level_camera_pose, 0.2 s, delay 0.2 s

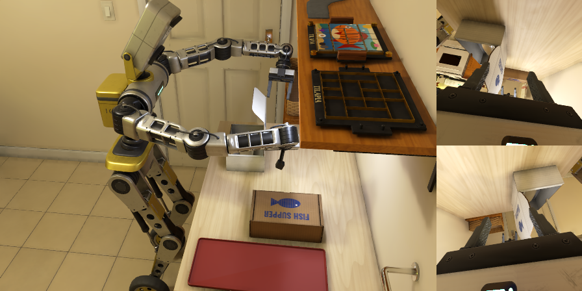R 188 873 1220, -4 70 71, -100 -3 -3, 76. L 236 872 1613, -21 71 -68, 96 3 -27, 76. Base. Camera 1060, -2 57 82, 100 4 0
R547718555496570571400497497076 L559718653479571432596503473076 B500500500

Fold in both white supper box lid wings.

R546718558499571570400502496076 L557718650482571432596498473076
